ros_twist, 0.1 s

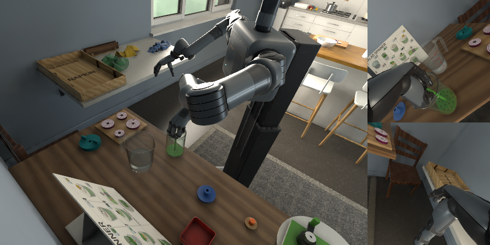R 403 -460 78, 0 0 -100, 100 0 0, 96, tips 17 -13 122, 29 106 123, 6 107 125, -18 107 121. L 355 152 118, 1 1 -100, -72 -70 -1, 10, tips 16 -35 122, 25 -66 125, 6 -57 122, -13 -40 67. Base. Camera 436 794 747, -12 -75 -65, -99 8 10

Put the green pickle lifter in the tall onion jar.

right_twist: {linear: {x: 0.000, y: 0.000, z: 0.000}, angular: {x: 0.00, y: 0.00, z: 0.00}}
right_gripper: {position: 0.096}
right_thumb: {thumb_x: 0.000, thumb_y: 0.000, thumb_z: 0.000}
right_index: {index_x: 0.000, index_y: 0.000, index_z: 0.000}
right_middle: {middle_x: 0.000, middle_y: 0.000, middle_z: 0.000}
right_ring: {ring_x: 0.000, ring_y: 0.000, ring_z: 0.000}
left_twist: {linear: {x: 0.000, y: -0.002, z: 0.020}, angular: {x: 0.00, y: 0.00, z: 0.00}}
left_gripper: {position: 0.025}
left_thumb: {thumb_x: 0.000, thumb_y: 0.000, thumb_z: 0.000}
left_index: {index_x: 0.001, index_y: 0.014, index_z: 0.000}
left_middle: {middle_x: 0.000, middle_y: -0.014, middle_z: -0.001}
left_ring: {ring_x: 0.000, ring_y: 0.000, ring_z: 0.000}
cmd_vel: {linear: {x: 0.000, y: 0.000}, angular: {z: 0.00}}
